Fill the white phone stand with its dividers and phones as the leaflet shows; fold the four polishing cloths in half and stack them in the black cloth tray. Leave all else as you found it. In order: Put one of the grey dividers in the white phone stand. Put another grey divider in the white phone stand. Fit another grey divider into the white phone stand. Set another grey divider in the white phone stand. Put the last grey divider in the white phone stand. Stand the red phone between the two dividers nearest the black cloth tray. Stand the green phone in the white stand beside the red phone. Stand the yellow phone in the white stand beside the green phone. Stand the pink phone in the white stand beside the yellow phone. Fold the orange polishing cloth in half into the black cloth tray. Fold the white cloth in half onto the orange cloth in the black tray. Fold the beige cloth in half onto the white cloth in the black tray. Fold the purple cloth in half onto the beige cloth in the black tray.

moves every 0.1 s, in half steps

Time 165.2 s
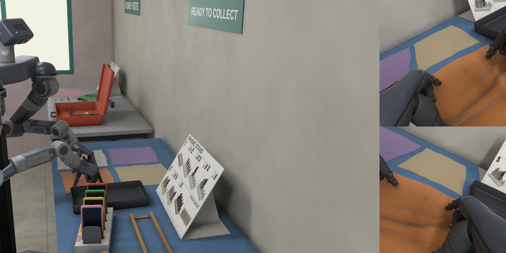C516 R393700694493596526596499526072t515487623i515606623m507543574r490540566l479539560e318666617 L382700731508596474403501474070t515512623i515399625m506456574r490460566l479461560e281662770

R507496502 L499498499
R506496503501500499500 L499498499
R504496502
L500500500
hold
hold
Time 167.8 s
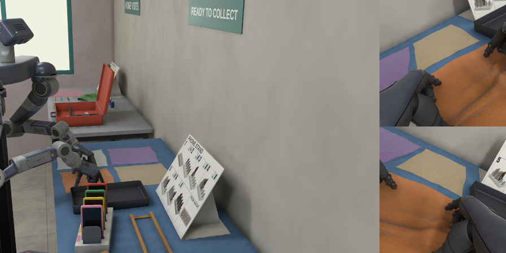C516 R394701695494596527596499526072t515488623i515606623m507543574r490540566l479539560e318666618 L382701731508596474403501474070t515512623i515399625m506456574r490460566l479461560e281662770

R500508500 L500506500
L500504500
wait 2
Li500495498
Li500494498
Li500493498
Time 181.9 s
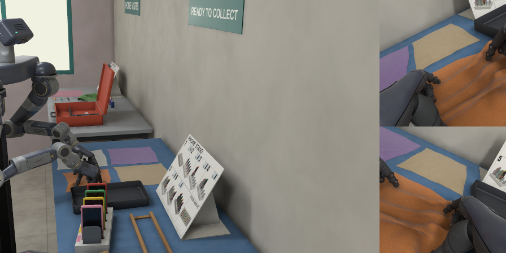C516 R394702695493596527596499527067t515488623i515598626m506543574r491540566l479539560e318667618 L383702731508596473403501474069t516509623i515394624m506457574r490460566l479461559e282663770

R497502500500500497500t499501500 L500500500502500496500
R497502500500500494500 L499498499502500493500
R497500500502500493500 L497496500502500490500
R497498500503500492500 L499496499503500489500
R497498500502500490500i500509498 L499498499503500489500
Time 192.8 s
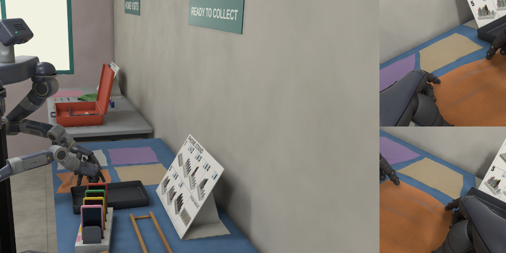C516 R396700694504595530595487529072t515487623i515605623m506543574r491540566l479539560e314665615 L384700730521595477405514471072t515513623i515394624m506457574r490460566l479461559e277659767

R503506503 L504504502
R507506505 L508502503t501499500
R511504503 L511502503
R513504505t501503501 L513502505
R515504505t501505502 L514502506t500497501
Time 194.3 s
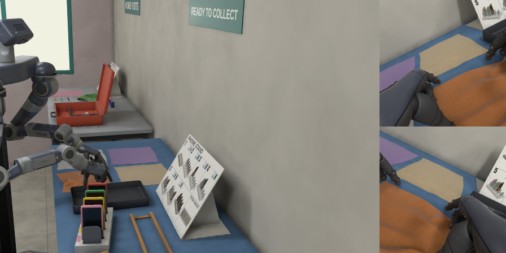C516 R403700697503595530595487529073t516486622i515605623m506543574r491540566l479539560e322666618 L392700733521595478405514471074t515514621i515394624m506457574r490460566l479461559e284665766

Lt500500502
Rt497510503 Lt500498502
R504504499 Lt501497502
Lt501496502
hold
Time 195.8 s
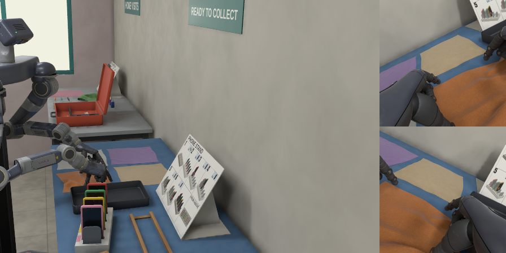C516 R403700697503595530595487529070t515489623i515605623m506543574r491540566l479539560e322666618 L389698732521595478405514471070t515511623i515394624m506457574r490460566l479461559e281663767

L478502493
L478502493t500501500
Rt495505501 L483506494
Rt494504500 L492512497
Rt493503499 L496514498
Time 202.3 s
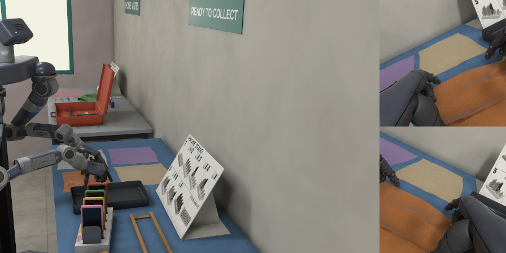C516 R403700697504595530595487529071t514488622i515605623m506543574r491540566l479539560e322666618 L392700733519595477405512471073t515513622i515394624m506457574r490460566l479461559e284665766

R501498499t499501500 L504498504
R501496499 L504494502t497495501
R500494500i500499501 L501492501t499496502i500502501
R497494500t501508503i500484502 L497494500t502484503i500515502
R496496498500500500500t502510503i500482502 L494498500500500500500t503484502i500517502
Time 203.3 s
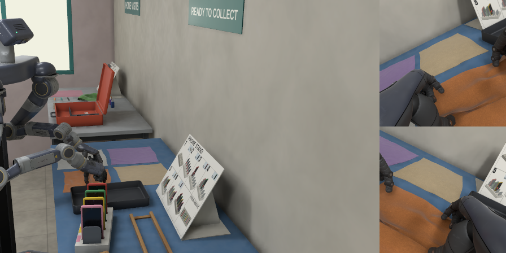C516 R402699696502596530595489529039t515506625i515577626m506543574r491540566l479539560e321665617 L390699732519596477405512471029t515484625i515423626m506457574r490460566l479461559e283664766

R493502498498500504500t500509500i500495500 L492502500t500491500i500511500
R493500498t500510500i500495500 L493502498499500501500t500492500i500506500
R492500500500500503500t500511500 L492500497498500504500t500498500i500504500
R493500498500500503500t500510500 L492500500t500497500
R493500498t500507499i500490498l500500499 L493500498499500501500t500497499i500506499m500500499r500500499
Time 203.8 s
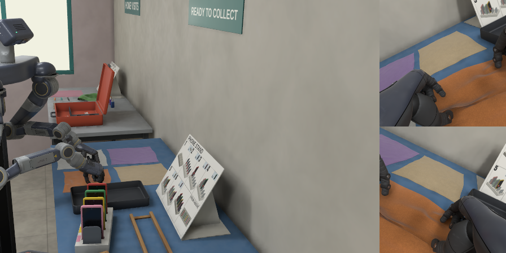C516 R400699695500596529595491529020t515521625i515570625m506543574r491540566l479539560e321665617 L388699732516596476405509471017t515476625i515432626m506457574r490460566l479461559e283664767

R493502498500500503500t501518495i502476493m500500497r500500498l500500498 L493500498499500501500t501492498i501510498m500500497r500500498l500500498
R494502500498500504500t500502500i500502500m500500501r499500500l500501500 L492500497500500503500t500499500i500499500m500500501r499500500l501500500
R496500498i499510502l500500501 L492502500500500503500i499496501m500500501r500500501l500500501
R493500498499500501500t499493502 L492500500500500503500i499495501
R492500500500500503500 L493500498500500503500
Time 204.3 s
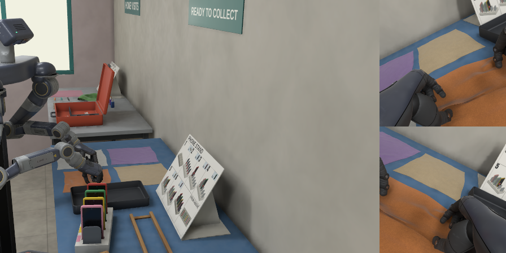C516 R398700695497596528595494529016t515524624i515569625m506543575r490540566l479539560e321665616 L386699731514596476405506471014t515474624i515433626m506457574r490460566l478461560e282663767

R493500498500500503500 L493500498499500501500
R494500497 L493500498497500503500
R493500498500500503500 L492500497498500504500
R494500500 L490502498
R494500500499500501500 L492500500500500503500
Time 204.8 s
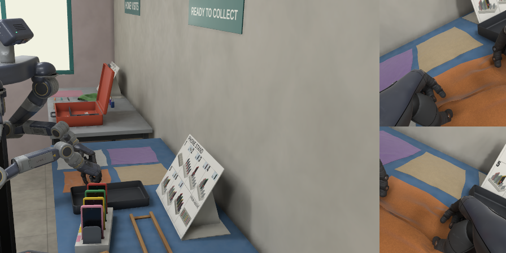C516 R397700694495596528596496529017t515524624i515570625m506543575r490540566l479539560e321665616 L384700731511596475405504471014t515474624i515433626m506457574r490460566l478461560e281663767

R493500498497500503500 L493500498
R493500498498500504500 L493500498499500501500
R493502498t500499500 L493502498
R493502498500500503500 L493500498500500503500
L493500498500500503500
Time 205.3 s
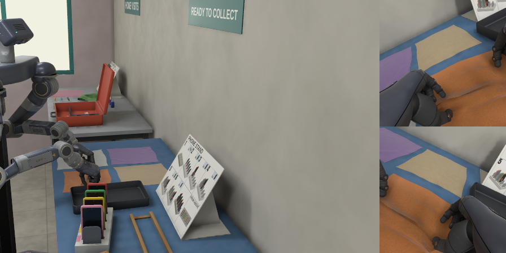C516 R395700694493596527596499529017t515524624i515570625m506543575r490540566l479539560e321664616 L383700730510596474404502471014t515474624i515433626m506457574r490460566l478461560e280662767

hold
hold
hold
Rt500498500i500502500
R497496500t500490500i500510500 L500498500t500508500i500492500
R496494498t500488500i500512500 L500494500
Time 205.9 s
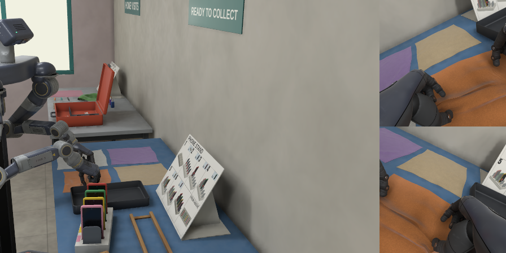C516 R395700694492596527596499529021t515521624i515573625m506543575r490540566l479539560e321664616 L382700730509596474404501471017t515475624i515431626m506457574r490460566l478461560e281662767

R493496498t500488500
R490500498t500491500 L501498501
R490500498
R490500498 L501502501
R493500498
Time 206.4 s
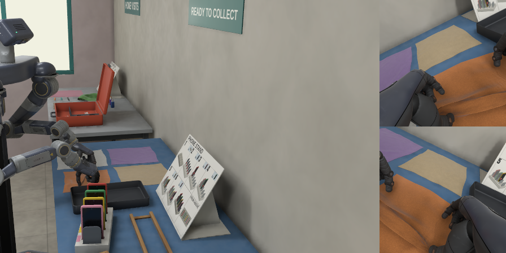C516 R393699693492596527596499529039t515508624i515582625m506543575r490540566l479539560e319664615 L383699730509596474404501470026t515482624i515425626m506457574r490460566l478461560e281662767

R496500498t500502500
R497502500t500503500
L500502500
R499504501 L500506500
R499508501t500501500 L499508501
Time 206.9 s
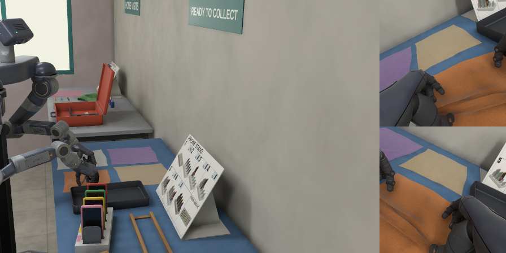C516 R392700693492596527596499529037t515510624i515582625m506543575r490540566l479539560e318664615 L383700730509596474404501471026t515482624i515425626m506457574r490460566l478461560e281663767

R500510500t500501500 L499510501
R500508500 L499510501
R500508500t499501500 L500508500
L500506500
hold
R500508500
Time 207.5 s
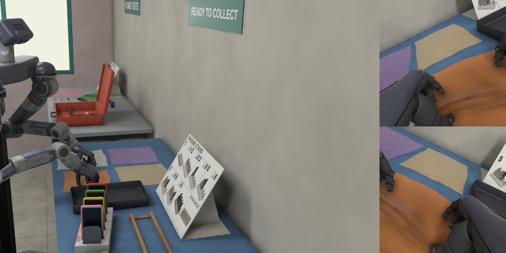C516 R392701693492596527596500529036t516511624i515582625m506543575r490540566l479539560e318665615 L383701730509596474404501470026t515482624i515425626m506457574r490460566l478461560e281662767

hold
hold
R499498501
R499490501t498500501
R501482501t498500501
R500478500t498500500 L499506499
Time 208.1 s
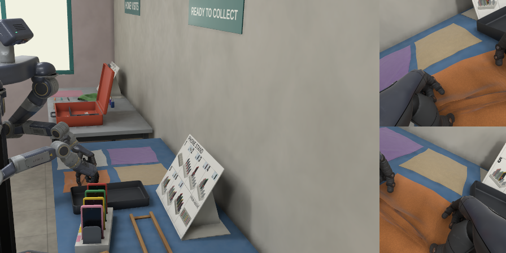C516 R392699693492596527596500529036t514512625i515582625m506543575r490540566l479539560e318664615 L383701730509596474404501470027t515482624i515425626m506457574r490460566l478461560e281662767

R500478500t500500499
R500480500
R500488500t501499500 Lt500499501
hold
hold
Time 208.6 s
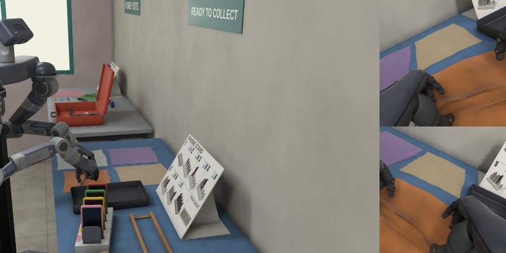C516 R392695693492596527596499529036t515511624i515582625m506543575r490540566l479539560e319664614 L383701730509596474404501471026t515482625i515425626m506457574r490460566l478461560e281662767

Lt500499500
Rt500504500i500496500
R497500500t500505500i500495500
R492502497i500495500
R483504494t500504500i500495500
R478506493t500504500i500497500
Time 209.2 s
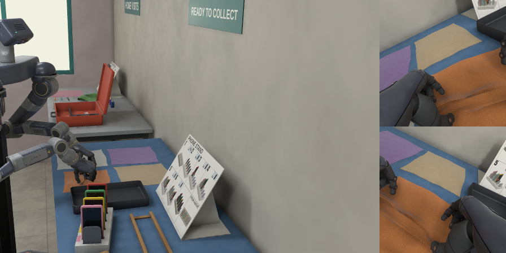C516 R390696692493596527596499529027t515517624i515575625m506543575r490540566l479539560e317664614 L383701730509596474404501471026t515482625i515425626m506457574r490460566l478461560e281662767

R476506495t500502500i500497500m500500499
R478506493t501510498i501489498m500500498r500501498l500500498
R485504495t500503500i500497500m500501500r500501500l500500499 Lt500499499
R492504497t500499500i500503500m500500501r500500501l501500500
R496508498i499506501l501500501
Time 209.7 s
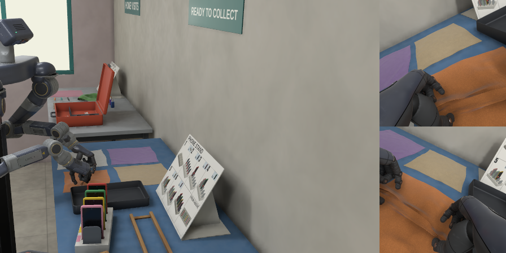C516 R385697691493596527596499529022t515521624i515572625m506543574r490540566l479539559e312663612 L383701730509596474404501471026t515482624i515425626m506457574r490460566l478461560e281662767

R499514499l500500501
R500518500 Lt500499500
R499518501
R500514503
R500510500
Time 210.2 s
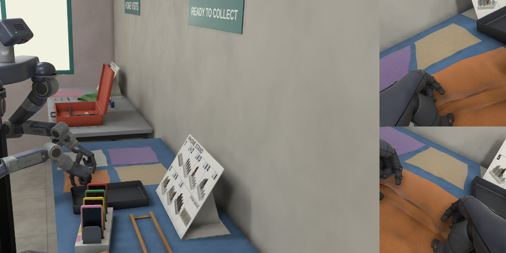C516 R385701691493596527596499529025t515519624i515574625m506543575r490540566l478539560e311664612 L383701730509596474404501471026t515482624i515425626m506457574r490460566l478461560e281662767

R500506500 Lt500499501
hold
hold
R501504501t500491501i500509500 Lt500509501i500491500
R504504502t500480500i500520499 Lt500520500i500483500
R504506502t500469498i501530498 L500506500t500527499i500481500
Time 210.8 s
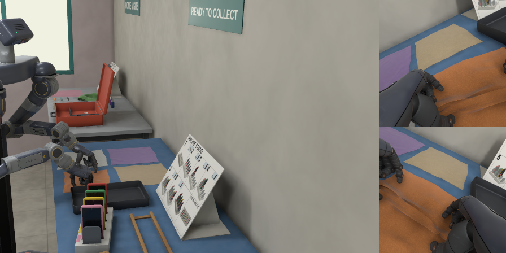C516 R386701691493596527596499529039t516512625i515589625m506543575r490540566l478539560e311664613 L383701730509596474404501470038t516487625i515412626m506457574r490460566l478461560e281662767

R501506501t500469497i500516500 L499508499t500529497
R499506501t499472494i500506500 Lt499523496
R501502501 L497504500t499515496
R504500502t499499500 Lt499495501i500503500
R506500503t500510504i500498501 Lt500482503i500509501m500500498r500500498l501500498
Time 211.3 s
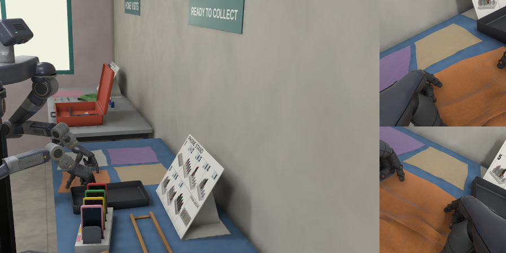C516 R387702691493596527596499529074t515482621i515600625m506543575r490540566l478539560e312664613 L383702730509596474404501470065t515510623i515405626m506457574r490460566l478461560e281662767

Rt500512504 L500502500t500474504i500516502m500500497r500500497
R504502502t500509503 L500502500t501478502i501516501m500500497l501500497
R506502503 L503504500t500486501i501508500m500500497r500500497
R506502503t500508502i500497501m500500498r500500499l501500499 Lt499494500i500501499m500500497r500500497l501500497
R506502503t500512503i500493502m500500497r500500497l501500497 L504506502m500500497r500500497
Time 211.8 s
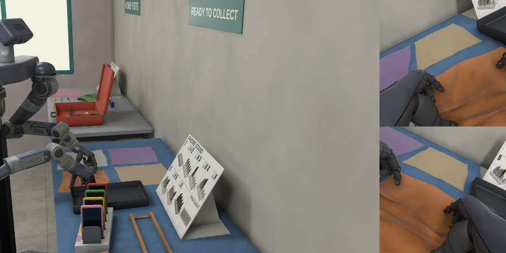C516 R388702691493596527596499529062t515493625i515597626m506543573r490540566l479539559e313664614 L383701730509596474404501471044t516496625i516418626m506456569r491460562l479461555e281663767

R506504503t500516503i500488502m500500497 Lm500500497r500500497l500500498
R506504503m500500497r500500497l501500497 Li500498499r499499498l500499499
R504504502t499513502i500492501m500500497r500500497l501501497 L503506503t500496499i500497499r499498499
R504506502m500500497 Li500497500m500500502r500499501l500499501
R504506502t499507501m500500497r500500497l500500498 L504504502t499506500i500488500m500500506r500500504l500501503
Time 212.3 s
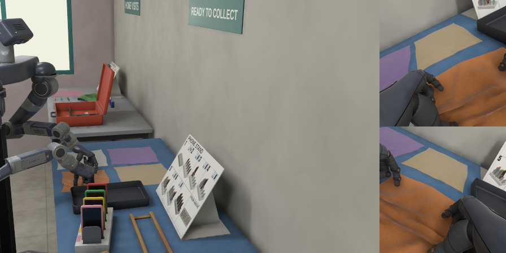C516 R389701692493596527596499529047t516502627i515585628m506543569r490540561l479540555e314665614 L384702730509596474404501471046t516497624i515416626m506457568r490459560l479460555e282663767

Rm500500497r500501497l500500498 Lt498507500i499487500m500500506l500501503
Ri500501500m500500497l500500498 Lt498508500i499488499m500500505
Ri500501500m500500497r500501498l500501498 Lt498507499i500497500r500500502l500500502
Ri500501500r500501498 Li500501500r500500502
Rm500501498l500501499 Lr500500502l500500502
Ri500499500r500501499l500501499 Lt498505499r500500502
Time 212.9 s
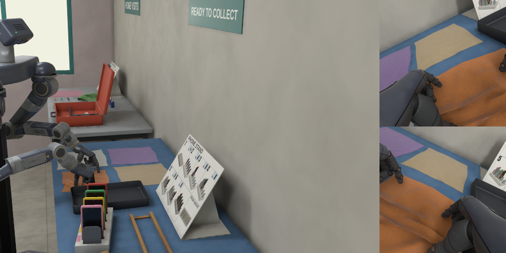C516 R390701692493596527596499529046t516504627i515585629m506544564r490541557l478541552e314665614 L384702731509596474404501470057t516502625i515404625m506457574r490460565l478461559e282663767

Rt499506501m500501499r500501499l500501499 L499502501
R500500500m500501499 L499494501
R500494500t500512501i501493500m500501500r500501500 L499482501t498503499
R501486501t500524499i501479499m500500501l501500501 L500474500t499499500
R500480500t501525498i502477498m500500501 L504474499t501497500
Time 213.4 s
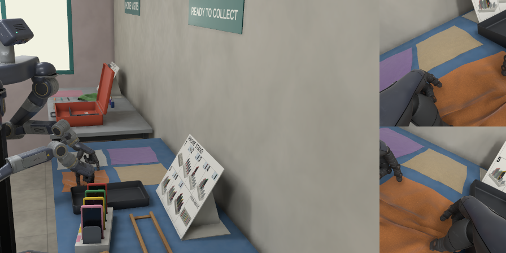C516 R390699692492596527596499529021t516522628i516571628m506545563r490543557l478542551e315665614 L384698731509596474404501470060t514505624i515404625m506457574r490460566l478461559e282664767

R499480501t501523495i502478495m500500499r499501499l501500500 L513482496t501497500
R497482503t499473498i499505498m500499511r500498509l500497508 L522490494500500497500t501498500
R490490504t499474499 L526496493502500496500
R487496504t499486499r500498508 L519498494
Rt500511498 L509500498
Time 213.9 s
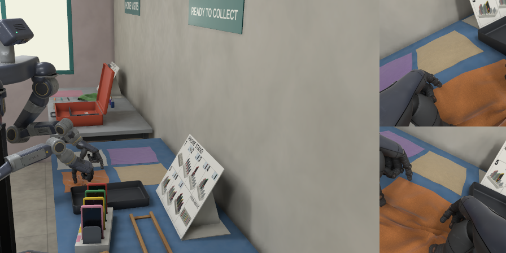C516 R388696693492596527596499529030t515512625i515571626m506544574r490540566l478538559e315665614 L389695729511596475405503470058t515503624i515404625m506457574r490460566l478461559e289668765

R499500501 L501500499499500499500
hold
L499500501
hold
L500500500
R494500503 L506500497
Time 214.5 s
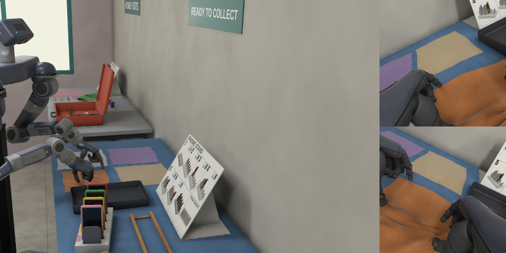C516 R388696693492596527596499529020t515522624i515571626m506544574r490540566l478539560e315665614 L390696729511596474405503470058t515503624i515404625m506457574r490460566l478461559e289668765

R490500504 L514498495501500499500
R484498506 L524498494502500496500
R480498508 L530498491
R474500507 L536498489502500496500
R471500510 L539496489500500494500
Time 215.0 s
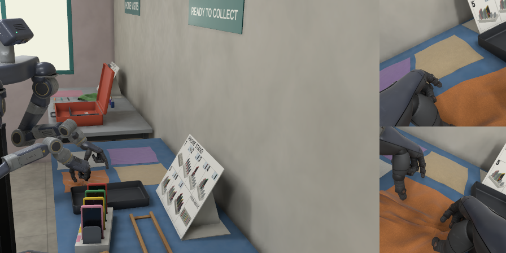C516 R384696694493596527596499529020t515522624i515571626m506544574r490540566l478539560e312665614 L397695727514596476405506471058t515503624i515404625m506457574r490460566l478461559e297673764

R470500511 L542496489500500494500
R467500511 L542498489503500494500
R467500511 L540498488503500494500
R468500510 L540496488500500494500
R476506509 L539500489500500494500
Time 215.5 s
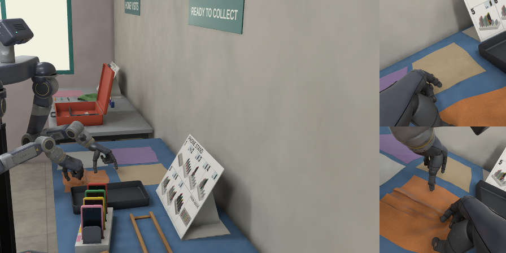C516 R375696697493596527596499529020t515522624i515571626m506544574r490540566l478539560e308665614 L409694724519595477405511471058t515503624i515404625m506457574r490460566l478461559e309677764

R483516508 L536504492502500496500
R488522505 L527514494
R493520504 L516526496
R494516503 L507526499
R497514503 L504520502
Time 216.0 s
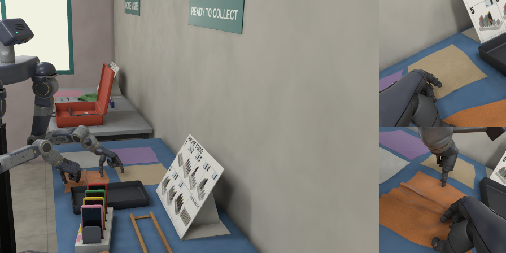C516 R372700698493596527596499529020t515522624i515571626m506544574r490540566l478539560e307664613 L415699722520595478405513471058t515503624i515404625m506457574r490460566l478461559e315678764

L501512501
hold
L500504500t500499501
hold
Lt500498501
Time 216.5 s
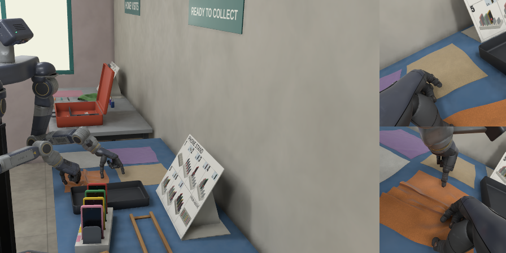C516 R372701699493596527596499529020t515522624i515571626m506544574r490540566l478539560e306664613 L416700722520595477405513471059t515504624i515404625m506457574r490460566l478461559e315678764

Ri499500499 L503504503
Rt499500500 L510504505
R499502501 L513504505t500497500
L515502505t500494500
Rt499499501 L517502506
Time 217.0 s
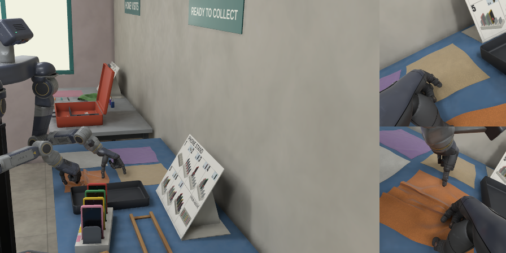C516 R372701699493596527596499529019t515523624i515571625m506544574r490540566l478539560e306664613 L418700723520595477405513471061t515506624i515404625m506457574r490460566l478461559e317679764

Ri500500501 L517502506500500497500t500493501
L514502506t499493501
L514502506t499492501
Rt500498500 L515502505t499492501
L515502505t499492501
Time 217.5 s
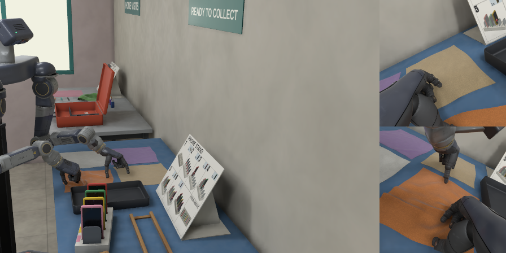C516 R372701699492596527596499529019t515523625i515572626m506544574r490540566l478539560e306664613 L422700724520595477405513471058t516503624i515404625m506457574r490460566l478461559e320679763

L514502506
L515502508
L515502508
Rt500498500 L514502506
Ri501500499 L510502505t498494501
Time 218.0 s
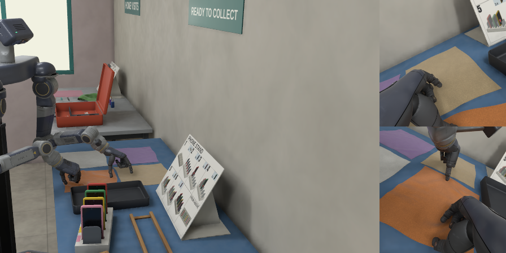C516 R372701699493596527596499529020t515523624i515571626m506544574r490540566l478539560e306664613 L425700725520595477405513471057t516502624i515404625m506457574r490460566l478461559e323679763

hold
hold
hold
Ri499500501 L501504507
L499504511
L499502514
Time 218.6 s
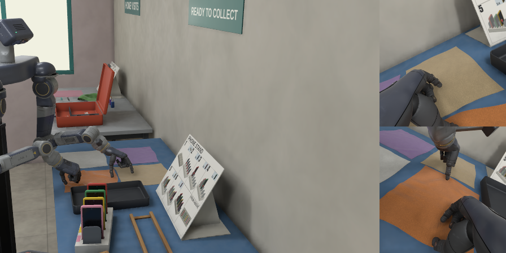C516 R372701699493596527596499529020t515523624i515572626m506544574r490540566l478539560e306664613 L426700726520595477405513471056t517501625i515404625m506457574r490460566l478461559e323679763

Rt500497501 L498502515t495495500
L498502515
Ri500500499 L498504513t494498500
L498504510t495500500
Lt494501500
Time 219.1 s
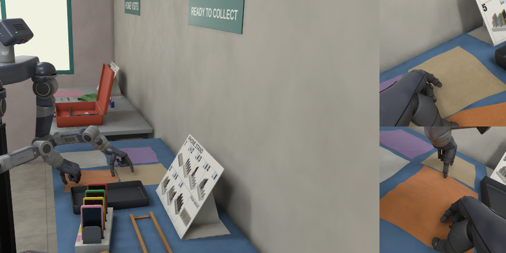C516 R372701699493596527596499529020t515523625i515571625m506544574r490540566l478539560e306664613 L426700729521595477405513471053t517498625i515404625m506457574r490460566l478461559e321679763

Rt500497500
Lt493502499
L497502503t493503499
R499498501 L497494503
R499490501 L497484503t493503499
R499482501t500499500 L494474500t498502499
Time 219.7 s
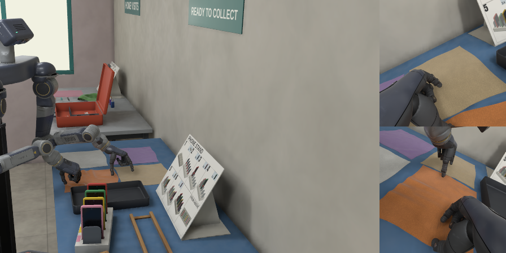C516 R372700699492596527596499529022t515520625i515571625m506544574r490540566l478539560e307664613 L426698730521595477405513471056t510501624i515404625m506457574r490460566l478461559e322679763

R499478499t500496500i500505501 L487472501t503498500i500504500
R504476499t500497500 L472482502500500503500t505489500i500512500
R509480498i500504500 L456496502t504488500i500511500
R517488498 L452502503498500504500t502489500i500511500
R529496496 L452502503498500504500t501499500i500501500
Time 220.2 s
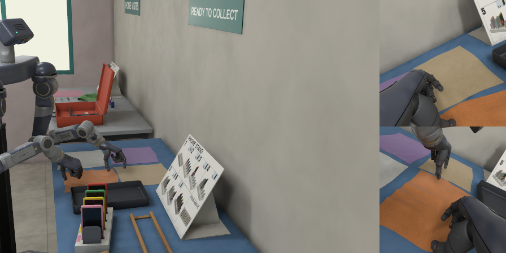C516 R374695698492596527596499529027t515517625i515576625m506544574r490540566l478539560e309665614 L418695730519595477405511470039t515490624i515417626m506457574r490460566l478461559e315679763

R533502494 L452504503498500504500t501491500i501509500m500500499r500500499l501500499
R533502494 L452504503498500504500t500498500i500503500m499500500r499500500l501500500
R531502493 L452502503500500506500t500497500i500505500r499500500
R531500493 L452502503500500506500t500499500i500503500m500500501r500500501
R533500494 L452504503498500504500t501486498i502515497m501500498r500500498l500500499
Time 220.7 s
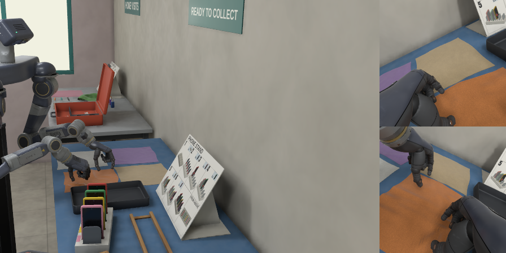C516 R384695696492596527596500530027t515517625i515576625m506544574r490540566l478539560e313666616 L404696731514596476405507470031t515486624i515423626m506457574r490460566l479461559e302675763

R533502494 L452504503498500504500t500498500i500501500m501500500r501500500l500501500
R530502494 L452504503498500504500t499500500i499496500
R529500493 L452504503498500504500m500500501r500500501l500500501
R527500494 L455502504498500504500t500502500e455474498
R521500497 L460502504498500504500e459474497
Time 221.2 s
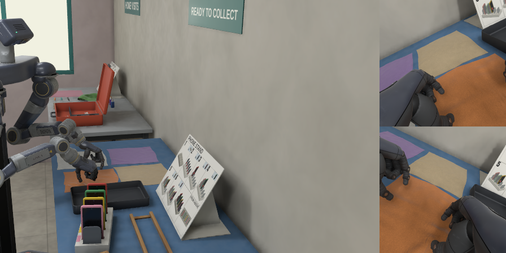C516 R392696695492596527596500530027t515517625i515576625m506544574r490540566l478539560e319666617 L391696732511596474405503470027t515482624i515424625m507457574r490460566l479461560e289668763

R516500496 L469502501
R511502498 L477502502500502503500
R506502500 L487502501
hold
hold
hold
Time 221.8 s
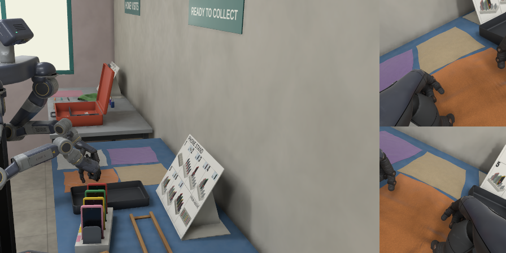C516 R395696694492596527596499529027t515517625i515576625m506544574r490540566l478539560e321666618 L386697732509596474404501471028t515483624i515424625m507457574r490460566l478461560e284665763

R503504500 L499504501
R504510502 L499510501499500501500
R506516503 L500514500
R503518503 L500516500
R501518501 L500516500
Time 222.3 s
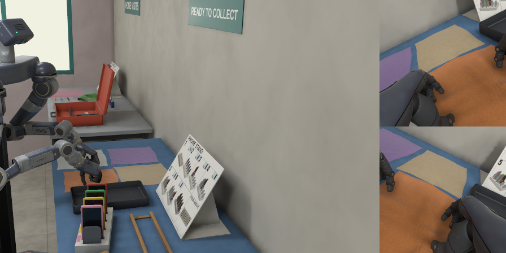C516 R396700695492596527596499529027t515517625i515576625m506544574r490540566l478539560e321666618 L386700732508596473404500471028t515483624i515424625m507457574r490460566l478461560e283665763

R500516500 L497512500
R499510501 L497508500
R499506501 L499506501
hold
R500506500t500503500i500497500 L500504500t500497500i500503500
Rt501509499i501493499m500500499r500500499l501501499 L501504501t500491499i501509499m500500499r500500499l500500499
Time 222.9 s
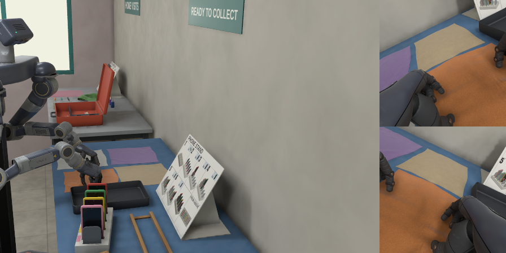C516 R396701695492596527596499529027t515517624i515576625m506544574r490540566l478539560e320667619 L386701732508596473404500471028t515483624i515424625m507457574r490460566l478461560e283664763

R503506500t501518497i501485498m500500497r500500497l501501498 L504504502t501480497i502519497m500500497r500500497l501500497
R506506503t502530492i503475493l501500497 L504504502t503468491i504529491
R508504503t503535488i504472490m500500497r500500497l501500497 L506504503t503467488i504528489m500500497r500500497l501499497
R506500503t502524491i503480492m500500497r500500497 L507500502t502480493i503517494m500500497r500500497l501499497
R504498502t498488504i497511504m500500503r500500503l500500503 L504498502t500490497i501508498m500500497r500500497
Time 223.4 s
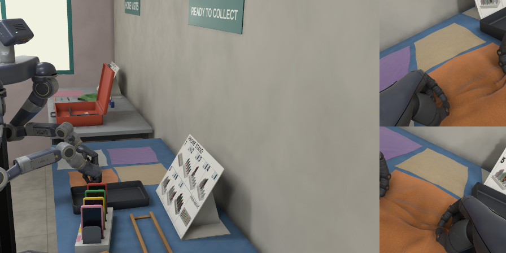C516 R397702695492596527596500529000t517541620i519555621m506544570r490540562l479539556e321667619 L387702732508596473404500471000t517460620i518447621m507457570r490460562l479460556e284665763

R504500502t498494503i497505503m500500502r500501502l500500502 L504500502t500490497m500500497r500500497l500500498
R504500502t499496502i498502502m500500497r500501498l500501499 L504500502t499493498i499506498m500500497r500500497l500500498
Rt500499501i500499500m500500497r500500497l501500497 Lt500496500i500503500m500500497l500500498
Ri500499500m500500497r500500497l500500498 Lt500499501i500500501m500500497r500499497l500499498
Rm500500497r500501498l500501498 Lt499501501i499499501m500499498
